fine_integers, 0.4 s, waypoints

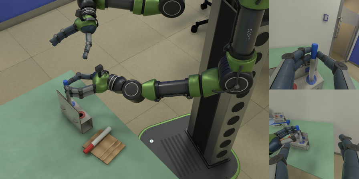R 499 -182 199, 75 55 -35, 60 -80 3, 126, tips 0 -75 145, 12 74 147, -12 74 147. L 547 -31 158, 98 -19 0, -19 -98 0, 11, tips 0 14 145, 12 -14 147, -12 -14 146. Base. Camera 645 835 1047, -25 -63 -73, -93 37 0
49864,-18195,19948,-22112,-7705,-15463,12610,0,-7506,14541,1152,7399,14667,-1152,7364,14673,54692,-3121,15791,21257,-2052,21241,1077,0,1353,14523,1151,-1425,14673,-1152,-1443,14639,0,0,0

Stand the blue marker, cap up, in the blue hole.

49875,-18178,19946,-22113,-7703,-15456,12579,0,-7501,14567,1152,7333,14713,-1152,7361,14675,54696,-3156,11042,21247,-1977,21191,0,0,254,14023,1152,-425,14273,-1151,-443,14239,7,15,0
